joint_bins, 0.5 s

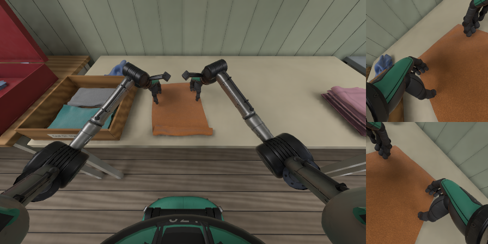R joints 52 12 -34 78 24 -72 18, 646 -61 30, -1 7 -100, 97 24 1, 62, tips 15 8 125, 21 85 125, 4 85 125, -13 86 122, -28 88 109. L joints 48 23 -35 89 24 -75 33, 625 131 29, 0 -7 -100, -100 3 0, 62, tips 15 -9 125, 21 -85 125, 4 -85 125, -12 -86 121, -27 -88 109. Torso joints 221. Base. Head 0 45. Camera 145 0 461, 59 0 -81, 0 -100 0

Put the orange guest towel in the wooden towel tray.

125 127 127 122 126 136 127 164 128 128 128 128 128 128 128 128 128 128 128 128 128 128 128 124 127 127 122 125 136 128 164 128 128 128 128 128 128 128 128 128 128 128 128 128 128 128 128 128 128 128 128 128
